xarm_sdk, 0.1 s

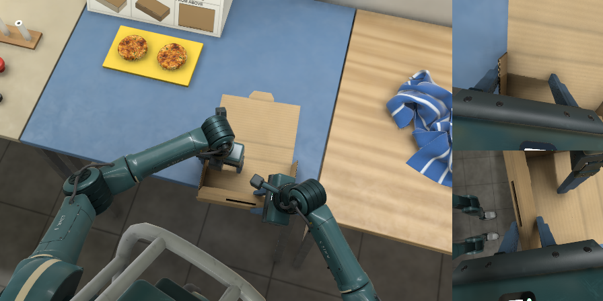R 433 -45 39, 9 51 -86, 98 9 15, 34. L 515 71 15, 5 1 -100, 1 -100 -1, 84. Base. Camera 67 -105 1184, 38 14 -91, 28 -96 -3
right.set_servo_cartesian([432.6, -45.5, 39.3, 169.8, -29.4, 100.4])
right.set_gripper_position(261)
left.set_servo_cartesian([515.3, 71.4, 15.5, -179.2, -3.0, 0.3])
left.set_gripper_position(650)
base.move(0.0, 0.0, 0.0)

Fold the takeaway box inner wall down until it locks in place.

right.set_servo_cartesian([437.0, -42.3, 30.0, 179.1, -27.7, 95.4])
right.set_gripper_position(254)
left.set_servo_cartesian([512.6, 74.7, 2.7, -177.0, -2.4, 0.1])
left.set_gripper_position(649)
